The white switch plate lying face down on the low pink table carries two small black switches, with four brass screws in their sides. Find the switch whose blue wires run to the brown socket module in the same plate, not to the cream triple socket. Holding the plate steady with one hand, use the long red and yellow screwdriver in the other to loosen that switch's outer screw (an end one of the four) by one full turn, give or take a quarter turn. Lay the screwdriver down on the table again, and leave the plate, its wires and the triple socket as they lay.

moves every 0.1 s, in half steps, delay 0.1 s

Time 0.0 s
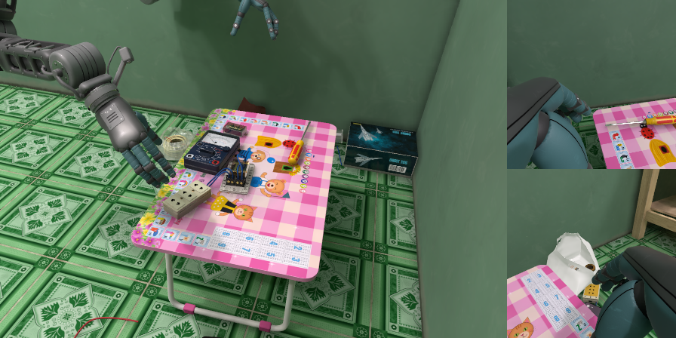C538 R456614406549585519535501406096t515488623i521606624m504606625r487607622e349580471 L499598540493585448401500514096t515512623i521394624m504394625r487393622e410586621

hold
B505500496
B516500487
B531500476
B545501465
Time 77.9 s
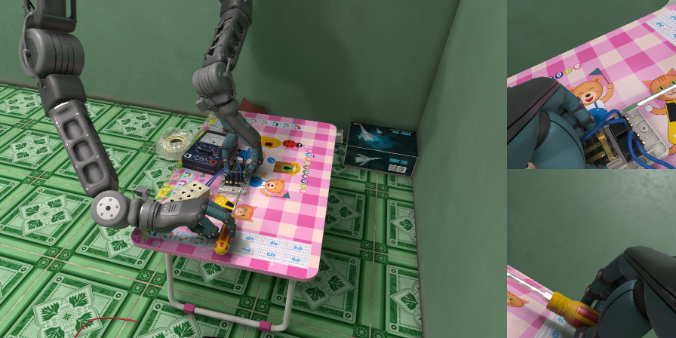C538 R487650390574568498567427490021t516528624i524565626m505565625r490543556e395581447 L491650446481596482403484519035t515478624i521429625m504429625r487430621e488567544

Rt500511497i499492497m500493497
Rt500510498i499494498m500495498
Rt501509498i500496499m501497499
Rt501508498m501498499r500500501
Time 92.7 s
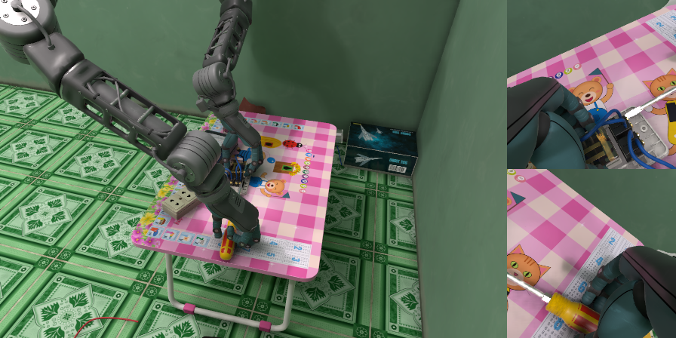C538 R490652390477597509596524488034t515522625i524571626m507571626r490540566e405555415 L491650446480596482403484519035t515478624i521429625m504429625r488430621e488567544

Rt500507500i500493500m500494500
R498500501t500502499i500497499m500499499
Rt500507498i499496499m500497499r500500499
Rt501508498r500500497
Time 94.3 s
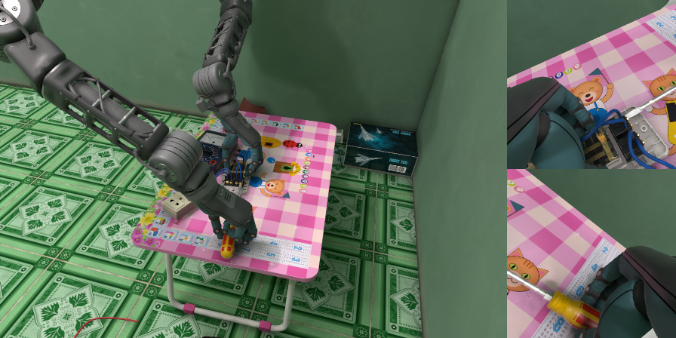C538 R489652390492600504599508488022t515528624i524565625m506565625r490542557e397554415 L492650446480596482403484519035t515478624i521429625m504429625r488430621e488567544

hold
hold
hold
R499502502498500494500
R497500503497498490500
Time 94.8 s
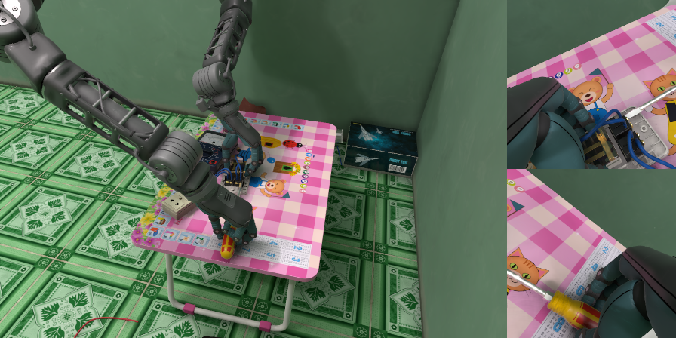C538 R490652390492600504599508488022t515528624i524565625m506565625r490543556e397554415 L492650446480596482403484519035t515478624i521429625m504429625r488430621e488567544

R497500503498498492500
hold
hold
hold
R497498503497500490500
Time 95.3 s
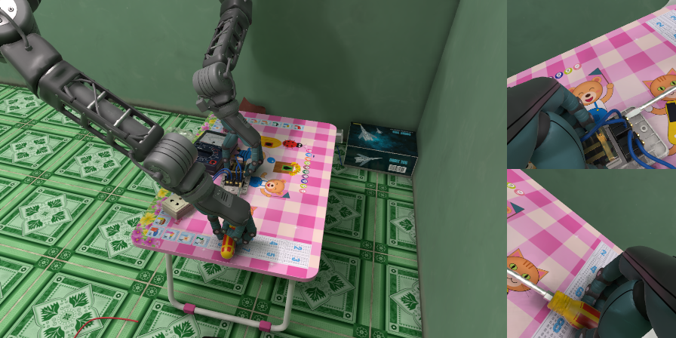C538 R489652390497600503599503489022t515528624i524565625m506565625r490543556e395555415 L492650446480596482403484519035t515478624i521429625m504429625r488430621e488567544

R493498504497500480500
R489498505496502472500
R491498507495502466500
R491498507492502465500e453552555
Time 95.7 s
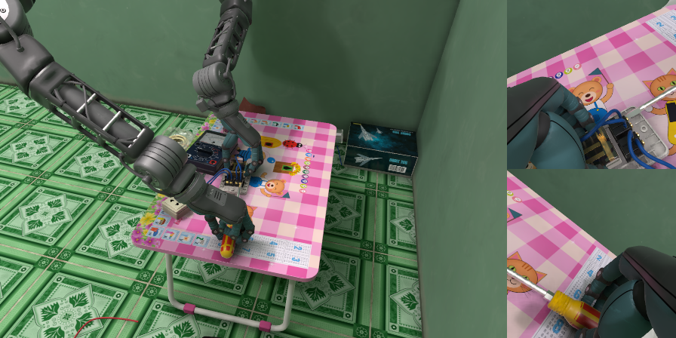C538 R489651390509600501599491488022t515528624i524565625m506565625r490543556e391555416 L492650446480596482403484519035t515478624i521429625m504429625r488430621e488567544

R491498507493502467500
R487500506493502469500
R488500503494500471500
R490500503496500478500
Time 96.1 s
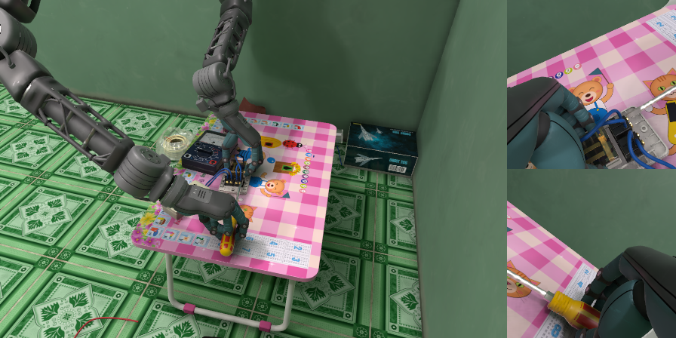C538 R489650390533594496594467488022t515528624i524565625m506565625r490543556e383567430 L492650446480596482403484519035t515478624i521429625m504429625r488430621e488567544

R494500502
R498500501
hold
hold
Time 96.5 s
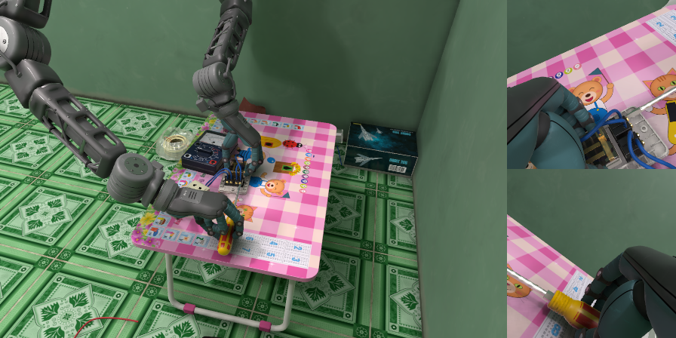C538 R488650390542591494590458488022t515528624i524565625m506565625r490543556e382573438 L492650446480596482403484519035t515478624i521429625m504429625r488430621e488567544

R497500503497500490500
R494498502494500479500
R489500505493500469500
R488498503492500463500
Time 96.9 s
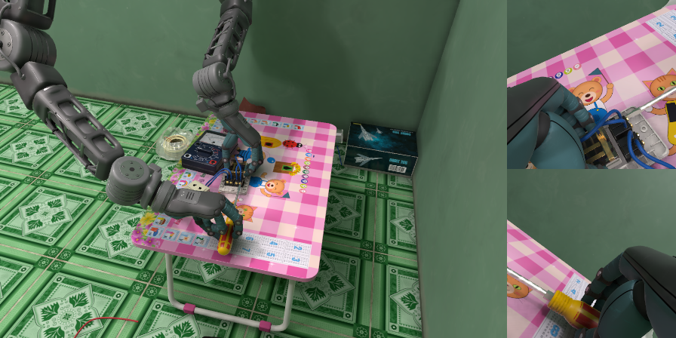C538 R488650390548587493587451489022t515528624i524565625m506565625r490543556e383577444 L491650446480596482403484519035t515478624i521429625m504429625r488430621e488567544

R488500503491500459500
R491500505489500460500
R493500504490500465500
R495500504492500473500
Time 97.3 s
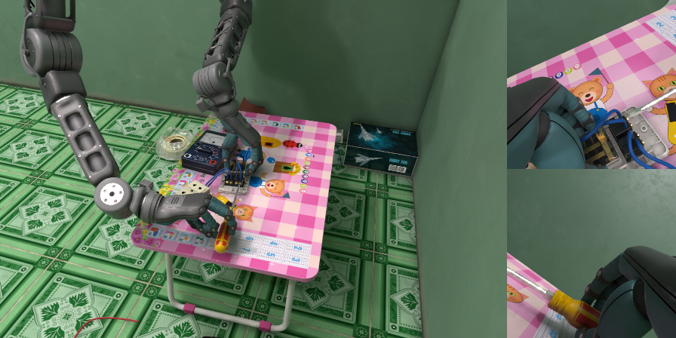C538 R487649391571569488569428493022t515528624i524565626m506565625r490543556e393583454 L491650446480596482403484519035t515478624i521429625m504429625r488430621e488567544

R499500502496500485500
hold
hold
hold
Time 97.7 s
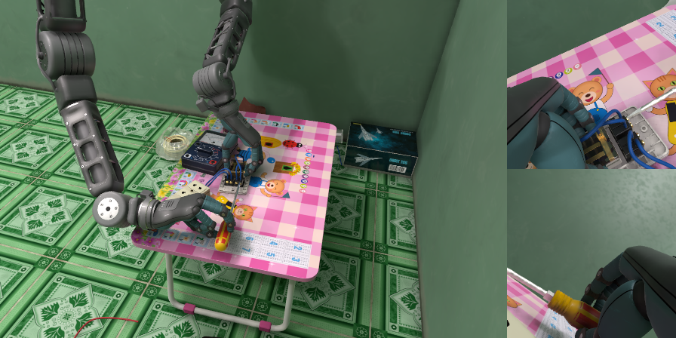C538 R487648391580559486559419496022t515528624i524565625m506565625r490543556e399583454 L492650446480596482403484519035t515478624i521429625m504429625r488430621e488567544

R499502502502500506500t501515496m500493498
R499504502505500511500t501512497i499493498m500495498
R501504502507500519500t501509498i499494499m500496499e467498501
R502504499509502525500t501508498i499495499m499497499
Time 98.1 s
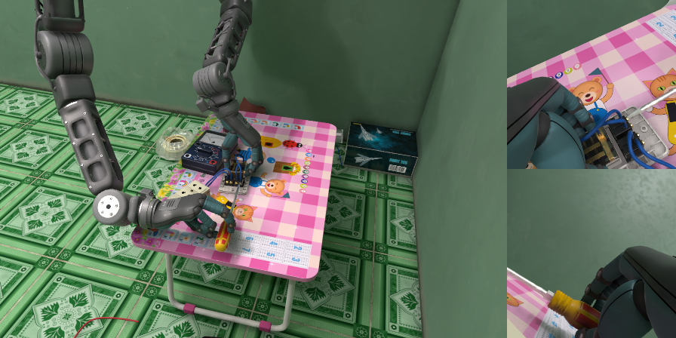C538 R487648391577562486562422494023t515528624i524565625m507565625r490543556e397583454 L491650446480596482403484519035t515478624i521429625m504429625r488430621e488567544

R502504499510502528500t500507499i499496499r500500501
R502504501511502530500t500506499m500498499r500500502
R502502499509502533500t501506499i500497499r500499503
R502502499509502533500t501506499m500499500
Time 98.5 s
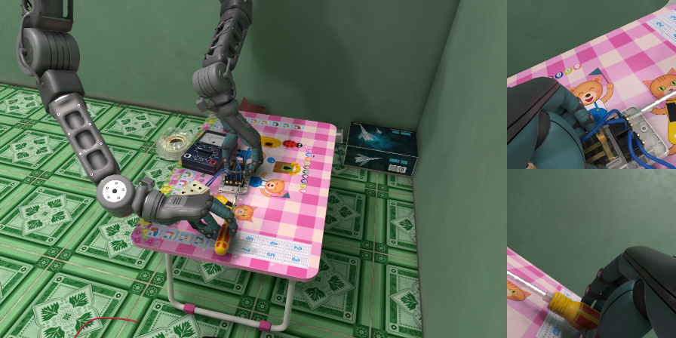C538 R487650391561579491578439488024t514526625i523565626m506565625r490543557e387581451 L492650446480596482403484519035t515478624i521429625m504429625r488430621e488567544

R504502501509500531500r500499502
R504500501508500529500t501505499r500499502e474456428
R502500501503500520500i500498500
Rr500500502
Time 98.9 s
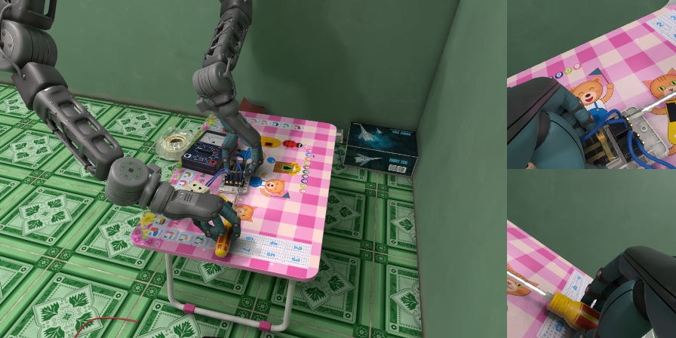C538 R487651391543590495589456485024t515526625i524565625m506566626r490541560e382575441 L492650446480596482403484519035t515478624i521429625m504429625r488430621e488567544

hold
Ri499497499r500500501
hold
Rt501504499
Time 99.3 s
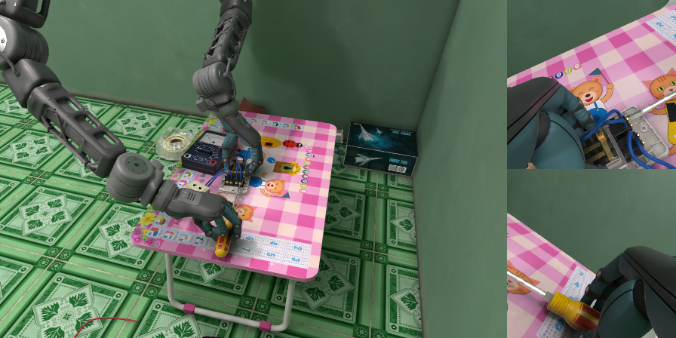C538 R487651391540591495590459485024t515526625i524565626m506566626r490541562e381573438 L491650446480596482403484519035t515478624i521429625m504429625r488430621e488567544

Ri500498499r500500501
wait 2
R503500503503500510500t501503500r500499501
R507502504505498519500
R508500500505498526500
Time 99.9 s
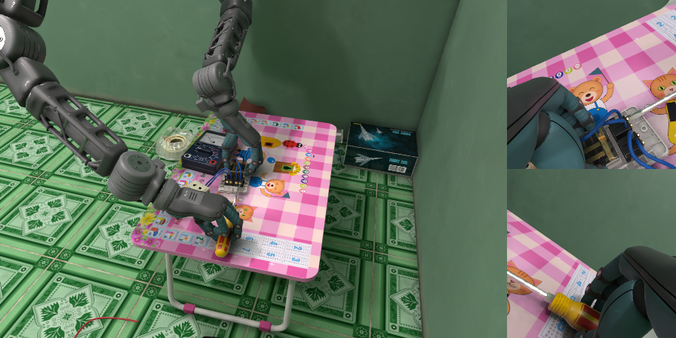C538 R487651391536593496592464485025t514526625i524565625m506566626r490541563e381572436 L491650446481596482403484519035t515478624i521429625m504429625r488430621e488567544

R504500499505500526500t501504499r500500501
R498498499e515448442
Re506478478
R497502503501500502500
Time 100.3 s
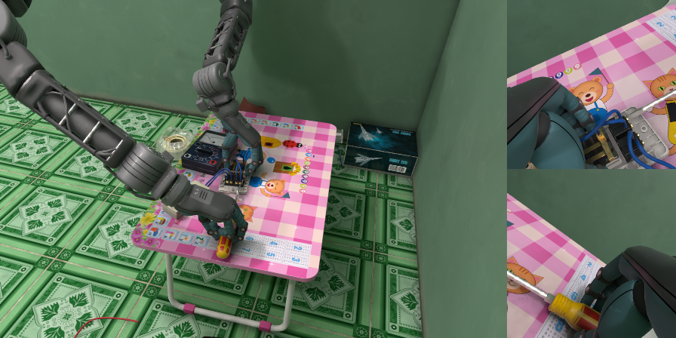C538 R487652390523597499596477484025t515526625i524565625m506566626r490540564e384559421 L492650446480596482403484519035t515479624i521429625m504429625r488430621e488567544

hold
hold
R498502501
R498504501498500501500t500503500i500499500m500499500
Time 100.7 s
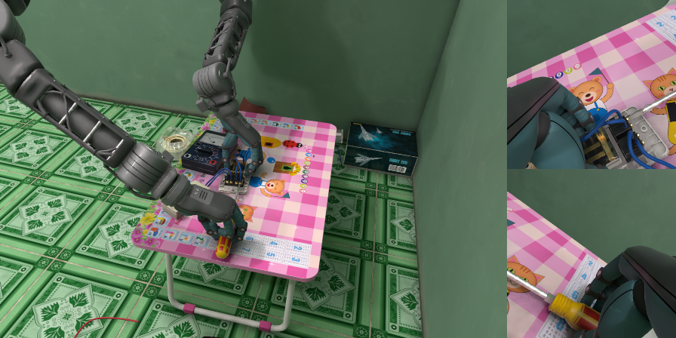C538 R487652390523597499596477484025t515526625i524565625m506566626r490540564e385558420 L491650446480596482403484519035t515478624i521429625m504429625r488430621e488567544

R498504501t500501500m500499500
Rt500499500i500501500m500501500
Rt500497500i500503500m500503500
Rt500496500i500505500m500505500
